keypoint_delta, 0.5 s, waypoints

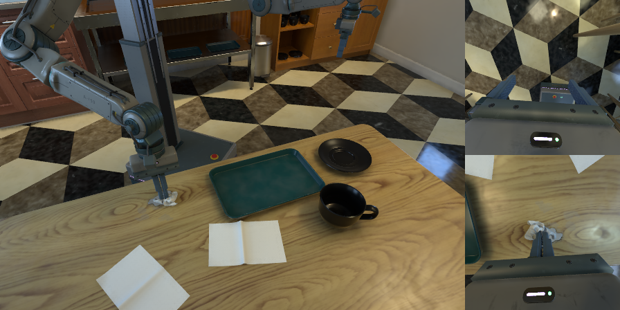R -193 558 476, 8 97 -22, -94 0 -35, 2. L 446 436 1139, 0 100 0, -41 0 -91, 110. Camera 1330, -1 67 75, 100 2 0

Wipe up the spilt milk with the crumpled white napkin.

R522500509496499498505499502 L500500500
